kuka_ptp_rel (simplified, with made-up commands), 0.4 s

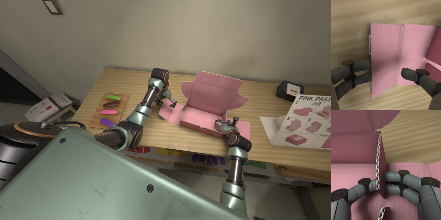R joints 2 -8 89 11 -39 73, 609 -142 18, 78 21 -58, 19 -98 -9, 0, tips 0 -10 129, 12 5 129, -12 5 130. L joints 27 2 80 10 -106 96, 553 220 52, 1 -14 -99, 7 -99 14, 48, tips 0 33 130, 12 -32 131, -12 -32 131. Torso joints 766. Base. Camera 115 30 697, 52 23 -82, 41 -91 0

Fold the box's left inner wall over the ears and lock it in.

R: PTP_REL {A1 -0.01, A2 0.05, A3 -0.01, A4 0.09, A5 0.02, A6 -0.02}
L: PTP_REL {A1 -0.84, A2 -0.72, A3 -5.36, A4 0.74, A5 6.24, A6 -0.55}
L: GRIP(48.5)
